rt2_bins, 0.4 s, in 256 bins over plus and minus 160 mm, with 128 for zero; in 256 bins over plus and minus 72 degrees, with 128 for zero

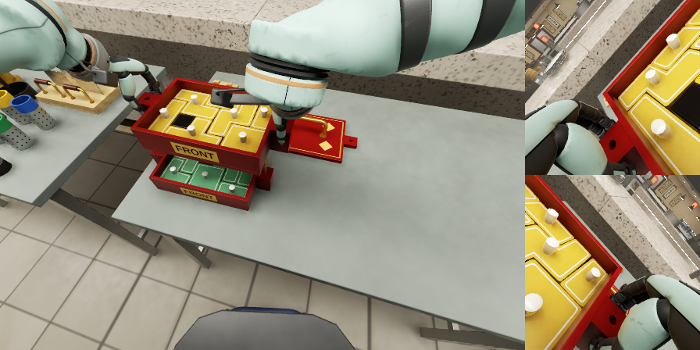R 492 -17 191, -1 -1 -100, 97 -24 0, 30, tips 13 17 104, 20 60 106, 5 60 105. L 564 266 189, 0 0 -100, -97 24 0, 30, tips 13 -17 104, 20 -60 105, 5 -60 105. Base. Camera 204 11 471, 55 2 -83, 4 -100 0

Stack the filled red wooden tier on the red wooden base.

0 128 126 127 128 128 128 207 128 128 128 128 128 128 128 128 128 128 126 128 128 128 128 206 128 128 128 128 128 128 128 128 128 126 147 130
